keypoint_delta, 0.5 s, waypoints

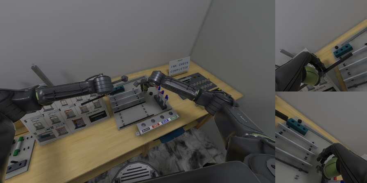R 48 519 481, 0 100 0, -31 0 95, 10, tips 15 34 124, 24 59 126, 6 59 126, -10 40 66, -21 39 59. L -191 444 389, -9 99 9, 52 12 -85, 0, tips 15 -42 123, 24 -54 125, 6 -54 125, -10 -42 56, -22 -41 51. Base. Head -10 47. Camera 652, 0 74 68, 100 0 0

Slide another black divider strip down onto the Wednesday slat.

R460541498501501507499500497t499500500i500500500m500500500r500501500l500500500 L391420483482498515479494512t508455467i493527485m497526482r500500500l501500500 B500500500 E500500
